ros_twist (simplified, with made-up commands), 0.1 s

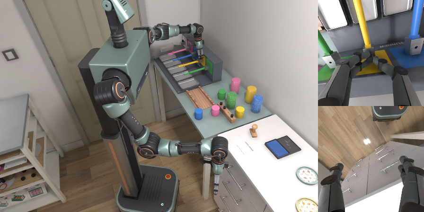R 508 -246 931, 0 0 -100, 0 100 0, 126, tips 0 -75 146, 12 74 147, -12 74 147. L 337 771 996, 10 4 -99, -30 95 1, 5, tips 0 12 144, 12 -10 146, -12 -10 146. Base. Camera 474 -889 1976, -23 71 -66, 97 21 -10

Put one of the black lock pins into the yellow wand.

right_twist: {linear: {x: 0.000, y: 0.000, z: 0.000}, angular: {x: 0.00, y: 0.00, z: 0.00}}
right_gripper: {position: 0.126}
right_thumb: {thumb_x: 0.000, thumb_y: 0.000, thumb_z: 0.000}
right_index: {index_x: 0.000, index_y: 0.000, index_z: 0.000}
right_middle: {middle_x: 0.000, middle_y: 0.000, middle_z: 0.000}
left_twist: {linear: {x: 0.000, y: 0.000, z: 0.000}, angular: {x: 0.00, y: 0.00, z: 0.00}}
left_gripper: {position: 0.000}
left_thumb: {thumb_x: 0.000, thumb_y: 0.055, thumb_z: 0.030}
left_index: {index_x: 0.000, index_y: -0.056, index_z: 0.027}
left_middle: {middle_x: 0.000, middle_y: -0.042, middle_z: 0.018}
cmd_vel: {linear: {x: 0.000, y: 0.000}, angular: {z: 0.00}}
